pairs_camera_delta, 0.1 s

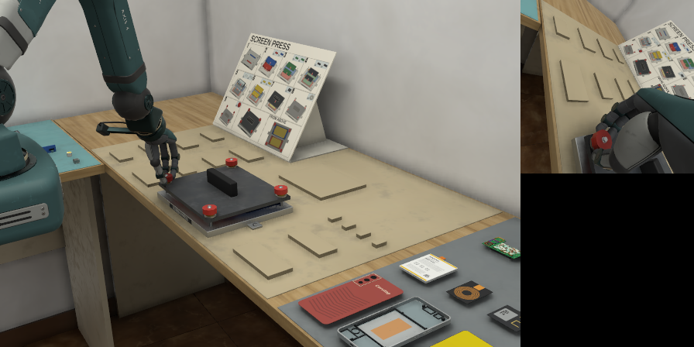R -211 6 1422, 9 92 37, 30 -38 87, 20, tips 12 29 124, 24 63 125, 7 64 124. Base. Camera 568, -3 -93 -36

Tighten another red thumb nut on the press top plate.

position x=+1 y=+0 z=+0 rotation rx=+8.2 ry=+14.1 rz=+21.0 grip=-15 thumb thumb_x=+8 thumb_y=+24 thumb_z=-8 index index_x=-2 index_y=-10 index_z=-4 middle middle_x=-1 middle_y=-9 middle_z=-3 | base forward=+0 left=+0 turn_left=+0.0
